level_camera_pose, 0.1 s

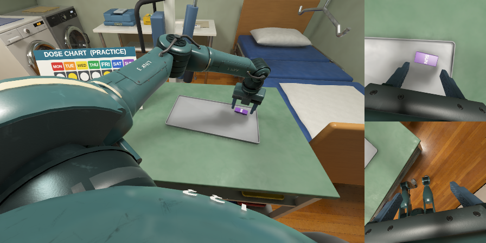R 372 158 38, 0 100 0, 71 0 -71, 110. L 271 452 504, 10 98 18, 90 -1 -44, 71. Base. Head 45 47. Camera 503, 0 73 68, 100 0 0
R593539260500600500571500429110 L568613376510598518590499456071 B500500500 E500500

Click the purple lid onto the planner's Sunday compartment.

L568614377510598519590499456071
